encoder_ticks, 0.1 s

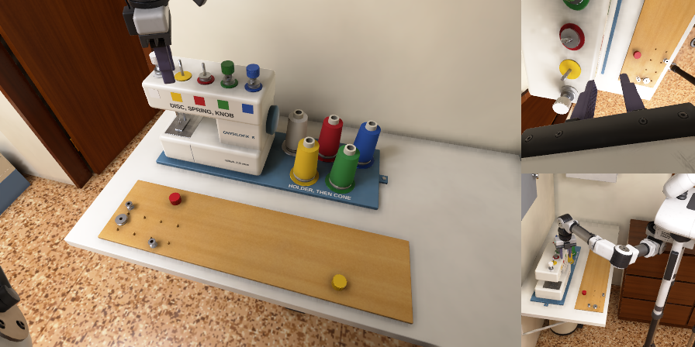R joints -81 106 84 100 -107 -93 25, 675 243 289, 0 0 -100, -71 -71 0, 36. Torso joints 661. Base. Camera 342 -194 588, 54 37 -76, 55 -83 -1
1123,3255,3004,3191,833,990,2329,36,661,0,0,2048

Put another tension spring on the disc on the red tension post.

1050,3230,3023,3277,860,1025,2216,36,661,0,0,2048
